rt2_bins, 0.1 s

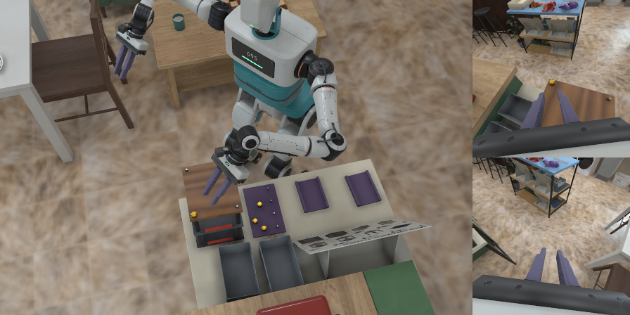R 473 -406 324, 64 -6 -77, -9 -100 0, 28. L 655 226 320, 64 -13 -76, -21 -98 -1, 34. Base. Camera 1153 812 1819, -38 -35 -85, -64 77 -3

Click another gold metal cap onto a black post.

0 128 128 128 128 128 128 200 108 135 130 128 127 123 188 128 128 128
